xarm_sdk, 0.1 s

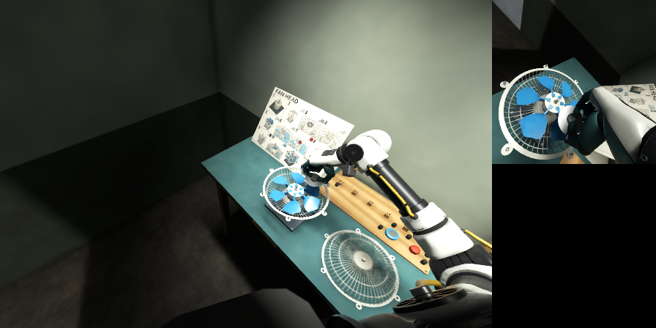R 442 -371 166, -1 0 -100, 78 62 -1, 8, tips 18 30 107, 18 62 108, 6 45 62, -10 43 56, -22 42 51. Base. Head -15 46. Camera 70 -27 708, 67 -18 -72, -26 -97 0
arm.set_servo_cartesian([441.6, -371.0, 166.0, -179.4, -0.6, 128.6])
arm.set_gripper_position(72)
arm.move_thumb(18.0, 30.3, 106.9)
arm.move_index(18.0, 61.7, 108.2)
arm.move_middle(6.2, 45.3, 62.5)
arm.move_ring(-9.9, 43.0, 55.9)
arm.move_little(-21.8, 41.6, 51.1)
base.move(0.0, 0.0, 0.0)
head.move(-15.0, 45.9)

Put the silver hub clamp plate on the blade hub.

arm.set_servo_cartesian([446.2, -326.8, 155.9, -180.2, -0.1, 126.1])
arm.set_gripper_position(0)
arm.move_thumb(18.1, 36.2, 103.8)
arm.move_index(19.9, 52.5, 103.6)
arm.move_middle(6.3, 44.5, 63.0)
arm.move_ring(-10.2, 42.4, 56.0)
arm.move_little(-21.3, 41.2, 51.2)
base.move(0.1, -0.1, 0.0)
head.move(-14.9, 46.0)
